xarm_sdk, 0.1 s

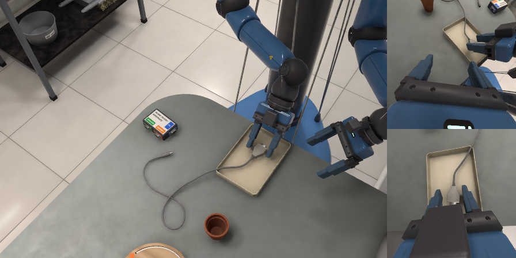R 449 57 30, 67 -8 -74, -12 -99 0, 50. L 454 208 96, 40 -62 -68, -84 -54 0, 86. Camera 1026 186 958, -49 -29 -82, -45 89 -5
right.set_servo_cartesian([449.5, 56.5, 30.4, -179.9, -42.3, -6.9])
right.set_gripper_position(451)
left.set_servo_cartesian([454.4, 207.6, 96.1, 179.8, -47.2, -57.1])
left.set_gripper_position(774)

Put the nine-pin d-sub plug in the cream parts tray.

right.set_servo_cartesian([443.8, 56.4, 64.2, -179.8, -42.3, -7.0])
left.set_servo_cartesian([454.5, 207.6, 96.1, 179.9, -47.2, -57.1])
